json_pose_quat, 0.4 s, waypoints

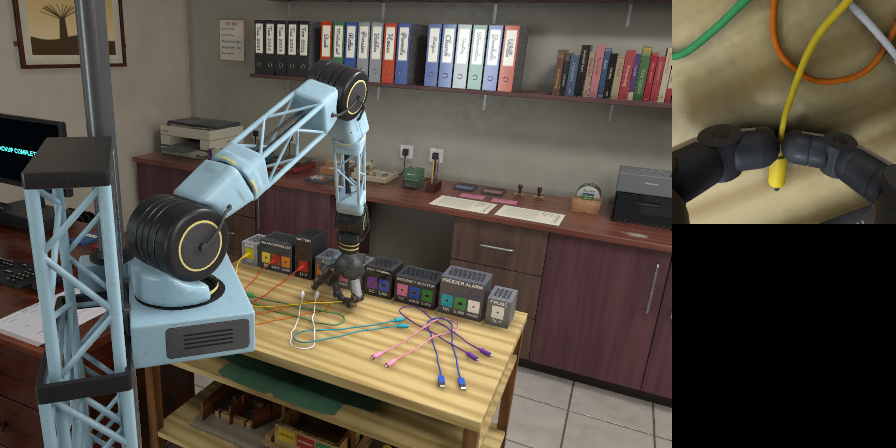R 574 474 806, -2 8 -100, -26 96 8, 0, tips 0 -15 157, 30 117 164, 0 8 159, -30 115 164. Base. Camera -9 -986 1565, 33 89 -31, 94 -34 4
{"arm": {"position": [0.574, 0.474, 0.806], "rotation": [0.003, 0.132, -0.990, -0.042], "gripper": 0.000, "thumb": [0.000, -0.015, 0.157], "index": [0.030, 0.117, 0.164], "middle": [0.000, 0.008, 0.159], "ring": [-0.030, 0.115, 0.164]}, "base": [0.000, 0.000, 0.000]}

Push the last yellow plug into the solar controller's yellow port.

{"arm": {"position": [0.573, 0.474, 0.840], "rotation": [0.004, 0.132, -0.990, -0.042], "thumb": [0.000, -0.012, 0.156], "index": [0.030, 0.110, 0.168], "middle": [0.000, 0.004, 0.157], "ring": [-0.030, 0.107, 0.169]}}
